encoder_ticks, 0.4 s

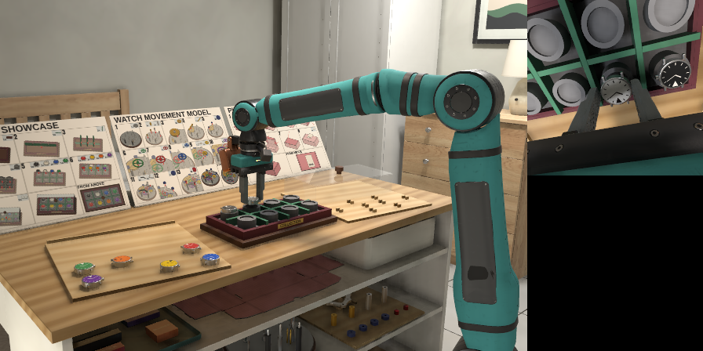R joints 9 3 99 0 77 16, 683 -97 81, 0 0 -100, 42 91 0, 43. Base. Camera 47 1175 485, 42 -88 -23, -90 -43 1
2149,2088,3174,2046,2927,2232,43,0,0,2048

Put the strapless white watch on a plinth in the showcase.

2147,2087,3175,2046,2926,2234,40,0,0,2048
